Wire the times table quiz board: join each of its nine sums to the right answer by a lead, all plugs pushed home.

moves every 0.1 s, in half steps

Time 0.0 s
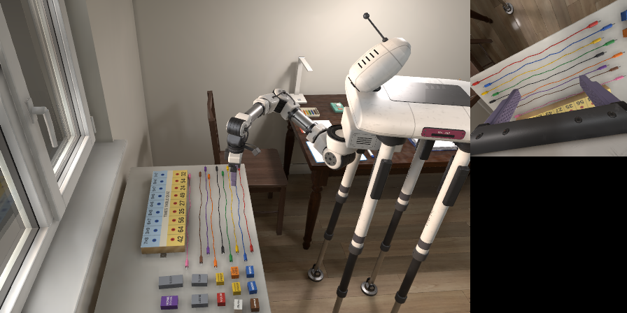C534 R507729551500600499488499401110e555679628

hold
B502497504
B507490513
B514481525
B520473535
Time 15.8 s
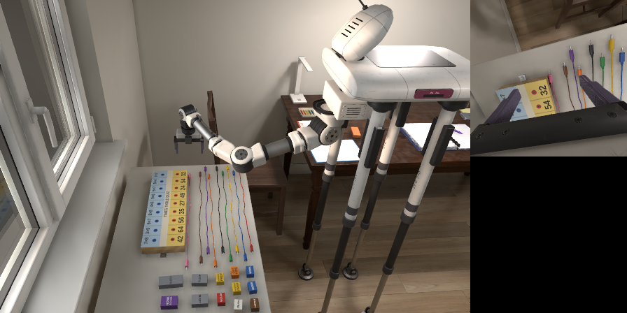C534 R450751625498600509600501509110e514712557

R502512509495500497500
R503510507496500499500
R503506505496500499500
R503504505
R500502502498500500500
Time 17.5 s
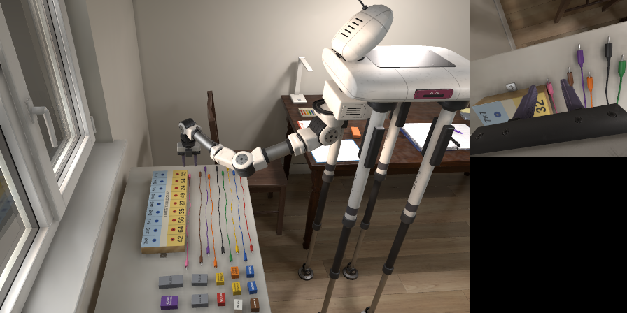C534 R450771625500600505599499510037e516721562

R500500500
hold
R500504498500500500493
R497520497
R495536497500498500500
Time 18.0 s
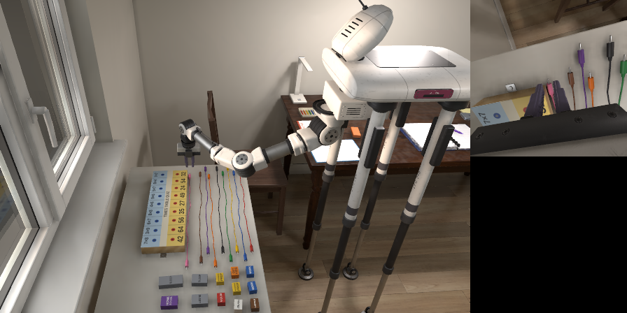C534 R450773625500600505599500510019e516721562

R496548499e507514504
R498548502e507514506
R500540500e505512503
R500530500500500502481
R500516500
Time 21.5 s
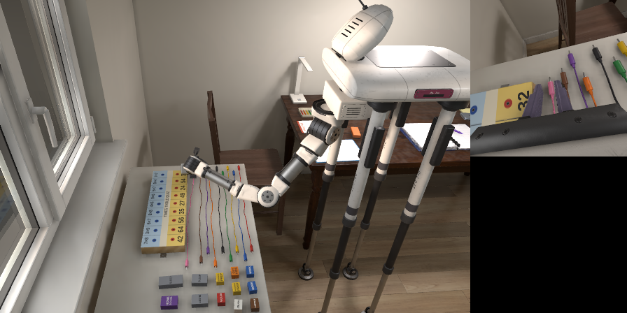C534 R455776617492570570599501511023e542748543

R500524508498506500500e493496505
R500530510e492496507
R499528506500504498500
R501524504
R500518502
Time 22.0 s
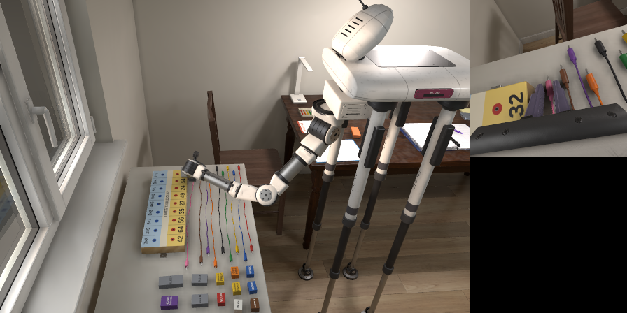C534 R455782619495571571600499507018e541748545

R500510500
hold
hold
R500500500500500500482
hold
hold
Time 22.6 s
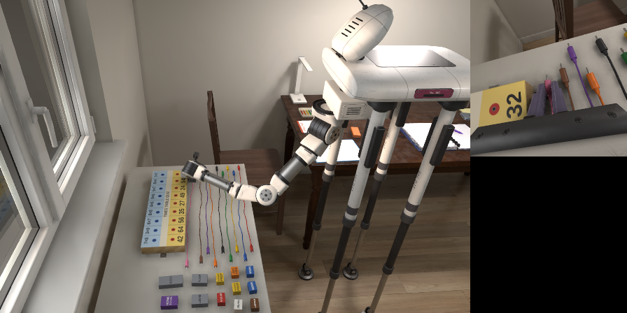C534 R455783619495571570600500507011e541748545

hold
hold
hold
R498468498498502502500
R495438493492508500500
R488418481477522501500
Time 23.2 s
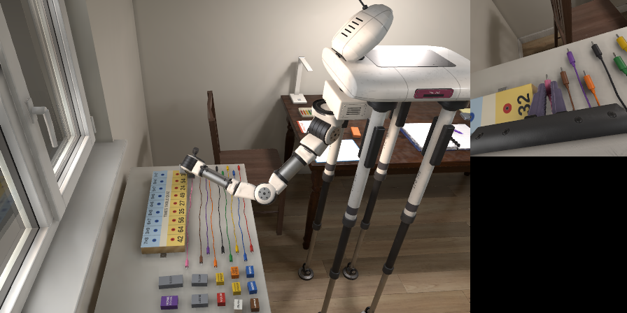C534 R454775618498574567600500503011e539745544

R481416473463536502500e415396495
R476422468456544505500e412382509
R475436466455546508500e423388522
R475450466454546512500
R475458466455546517500
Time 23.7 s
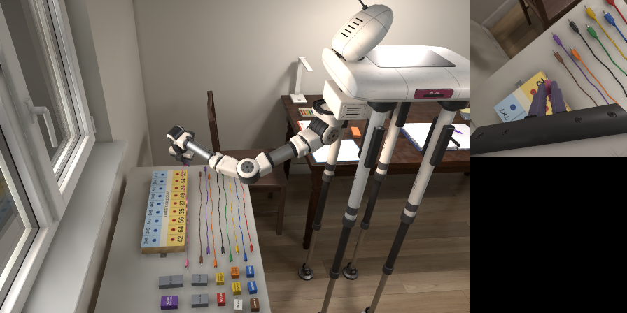C534 R448757609512594531593500464011e520719547

R477466466456546521500
R479474465458544523500
R481480467461544526500
R481484467465546529500e498464483
R483490467466546533500e505472468
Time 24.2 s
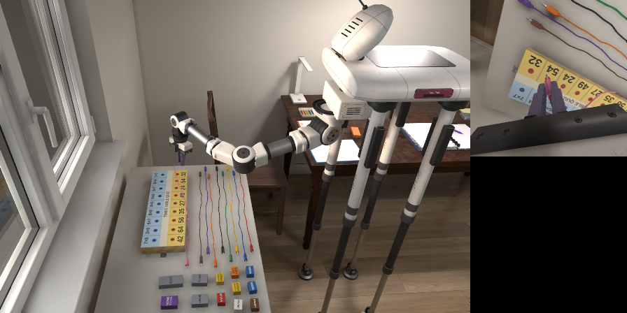C534 R443751600494600494570500429011e515705548

R485494468469546536500e511482459
R489502467473546537500e522494446
R489506467477546540500e530502437
R491514467481544541500e538508431
R493522468484544544500e548514425
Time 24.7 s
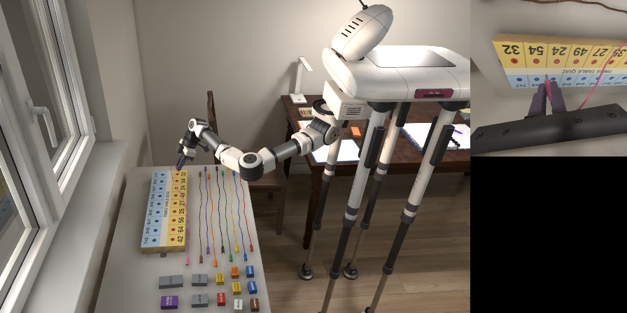C534 R440753592455587483536500407011e521704534

R495534468488544543500
R498542473491542539500
R498548481495530530500
R500548490498518518500e534532475
R501532496500508508500e517516489
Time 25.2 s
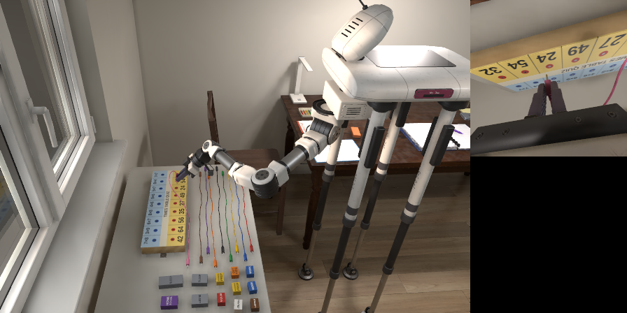C534 R439764586430571494509500400011e534712520

hold
R500502500
hold
hold
hold
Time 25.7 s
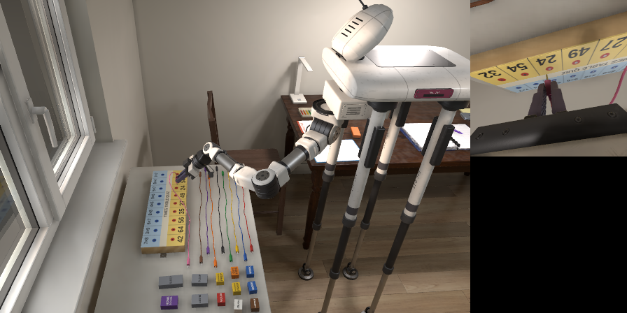C534 R439765586430571494508500400011e535712519

hold
hold
hold
hold
hold
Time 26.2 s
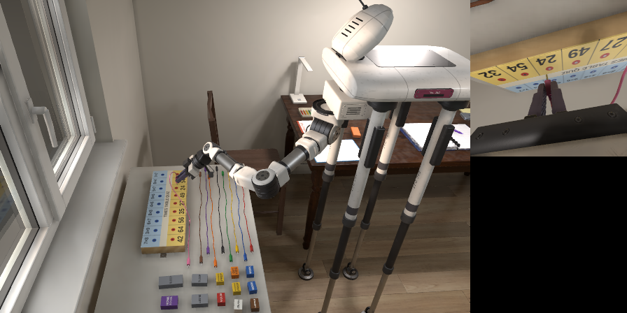C534 R439765586430571494508500400011e535712519

hold
hold
hold
hold
hold
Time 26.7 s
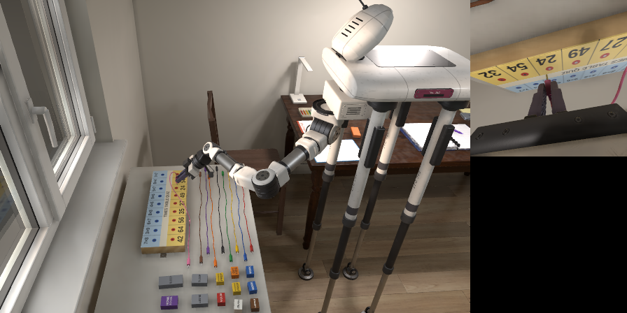C534 R439765586430571494508500400011e535712519

R500502498
R499506496
R497508493498500502500
R495508493
R497508493
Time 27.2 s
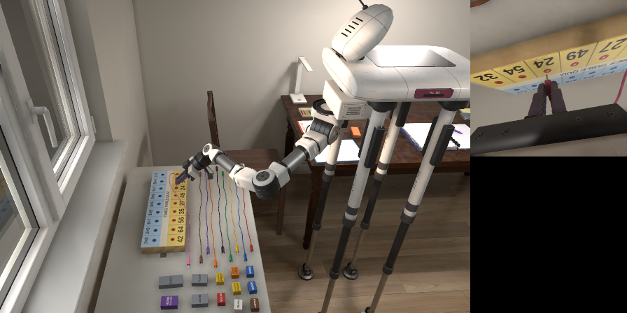C534 R438766585429570493508499400011e535713519

R499510494
R499512496
R498512500
R500512500
R500512500
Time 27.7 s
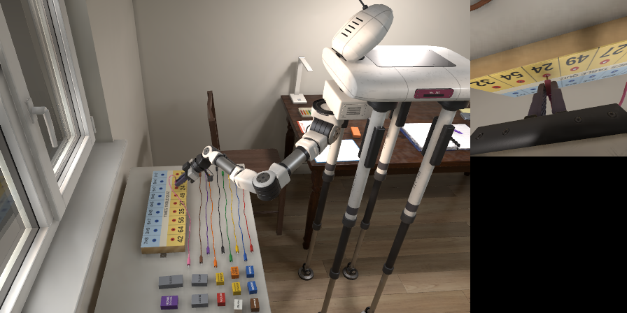C534 R438769584429570493508499400011e536715519

R502514500
R502518500
R500520500
R502518500
R500522500500500498500
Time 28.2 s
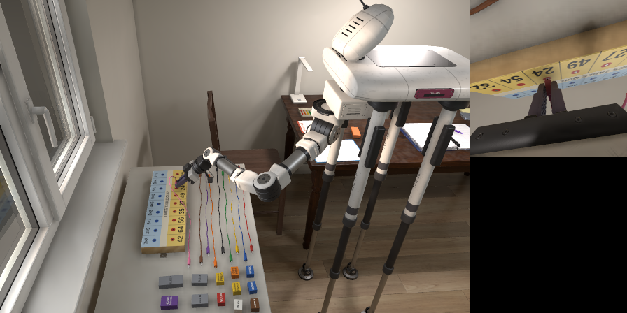C534 R438770584428569493508499400011e536716519

R500524500
R500518500
R502508500e496492499
R502502500
R502500500
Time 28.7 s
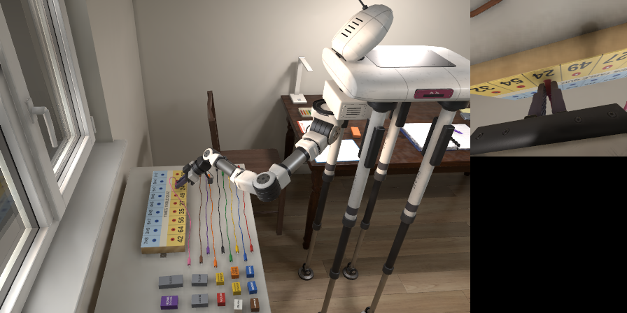C534 R438771584428569493508499400011e536716519

hold
hold
hold
hold
hold
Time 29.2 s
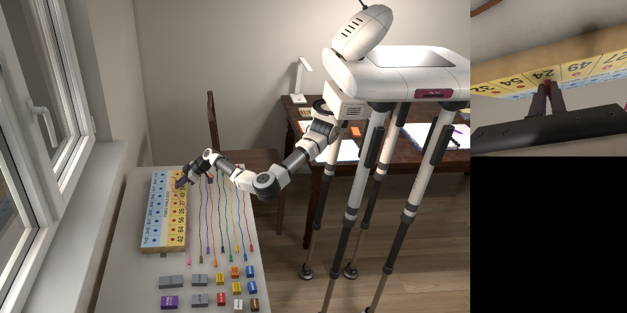C534 R438771584429570493508499400011e536716519

R502500500500500500515
hold
hold
hold
hold
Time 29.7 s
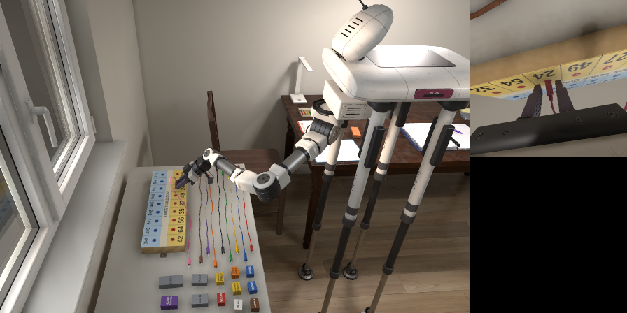C534 R438771584428570493508499400026e536716519

hold
hold
hold
hold
R518472500
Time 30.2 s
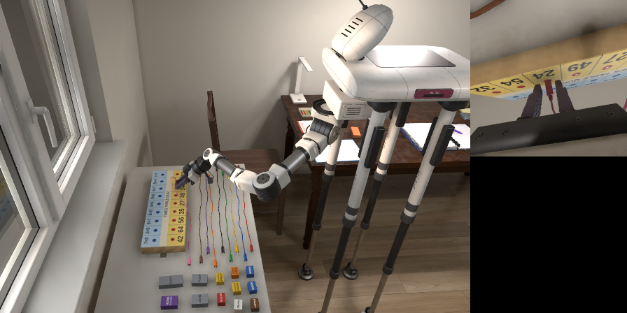C534 R439771584429570493508499400026e536716519

R538444496499502496500
R549426480500518480500e523432450
R553428465498536463500e527400443
R547436447496546454500
R541450437492548451500
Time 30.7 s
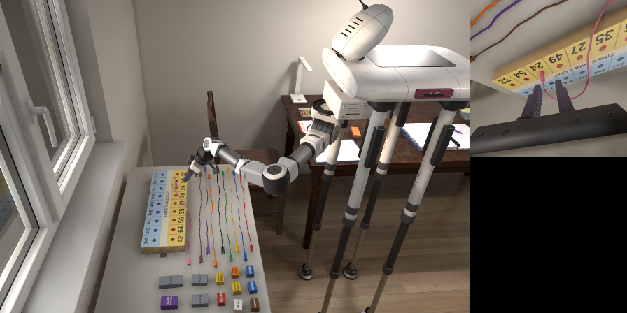C534 R451754576449586507483498401026e542698508

R531462425488550452500
R527470416484550451500
R523480405480550452500
R521486398477550456500
R518494389472550459500e477464520
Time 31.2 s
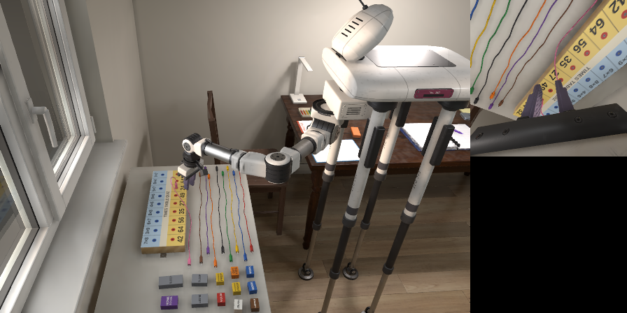C534 R458748553492600505441499419026e542684507

R516500381468548460500e476462523
R514508372465548464500e476470523
R511516369462550469500e479482520
R510524363457550472500e482490516
R509534361454548475500e489492512
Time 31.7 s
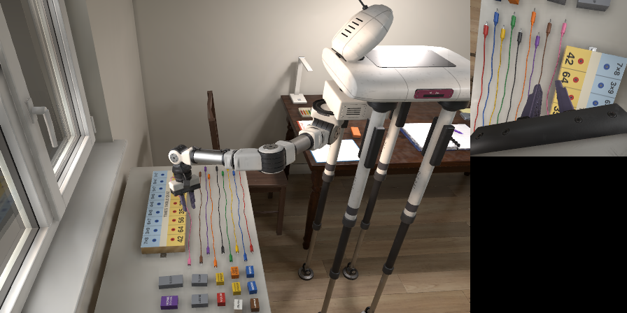C534 R462752519516594470412500452026e537678512

R505542360455546480500e492500507
R503552366456546484500e498510500
R503568378456544488500e505522495
R503578396459542493500e501530496
R500576428470530497500
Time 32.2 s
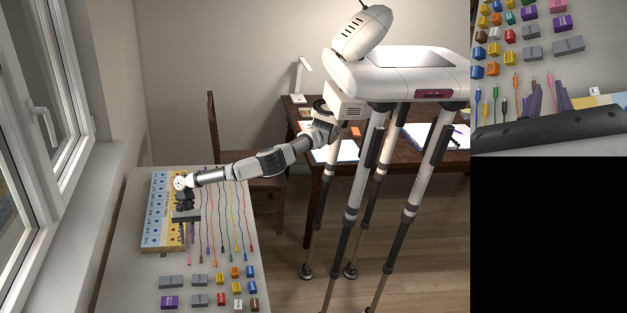C534 R463768489509574434401501488026e537682512

R499566461484518498500
R499540485492508500500
hold
hold
R500500498
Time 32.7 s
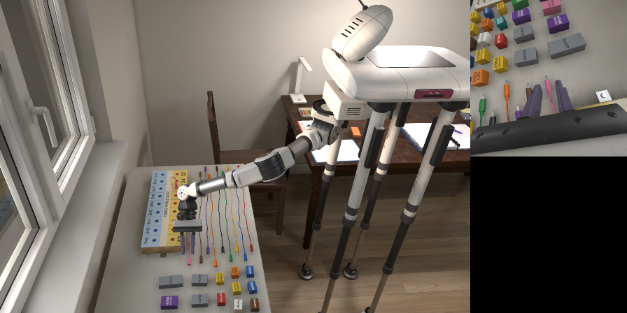C534 R463774486505571429400500493026e536687512

hold
hold
hold
R500500498
hold
hold
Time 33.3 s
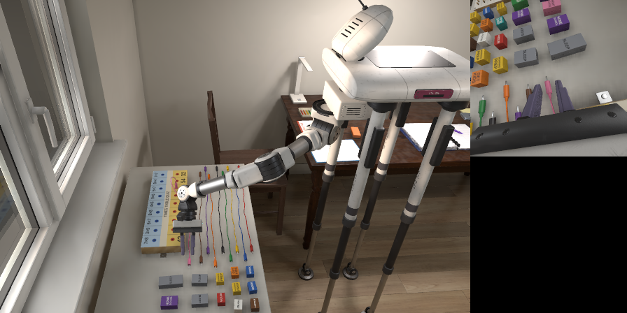C534 R463775485505571429400500493026e536687512

hold
R503512495500498500493
R507522489
R507528487500496500500
R506526491
R503522497
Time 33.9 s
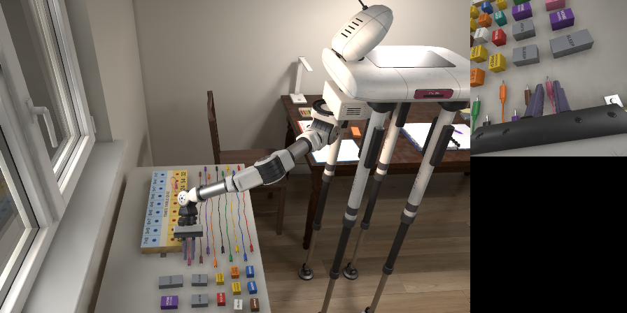C534 R465780483507571430400500491019e536691512

R500516498
hold
hold
R500500500
R500500500500500500482
hold
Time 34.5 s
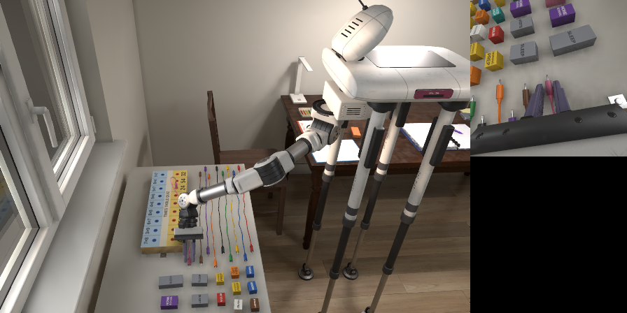C534 R465782483507571429400500491019e536693513

hold
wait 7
R500500502
hold
hold
hold
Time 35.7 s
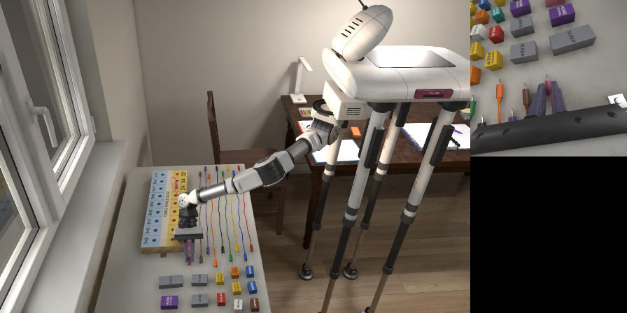C534 R465782483507571429400500491011e536693513

R494466509e496476501
R485430519502498500500e496454501
R479398530506492501500e497440503
R479384540512486501500e494440507
R477374550516480502500e491438514
